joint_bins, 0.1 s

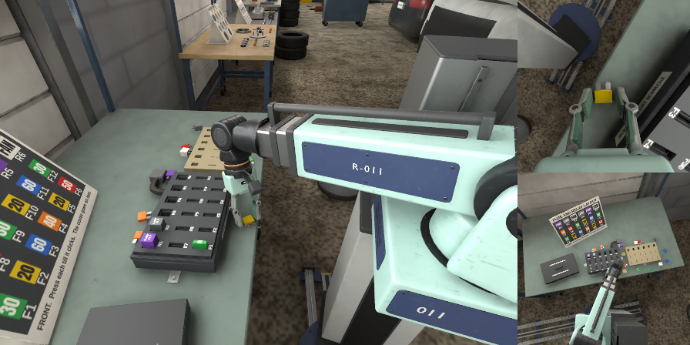R joints 109 78 22 20 7 -94 -156, -63 -412 18, 21 22 -95, 73 -69 0, 39. Torso joints 709. Base. Camera 379 -245 537, -75 -23 -62, -30 96 0

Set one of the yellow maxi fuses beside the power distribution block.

128 128 128 128 128 128 128 66 128 128 128 128
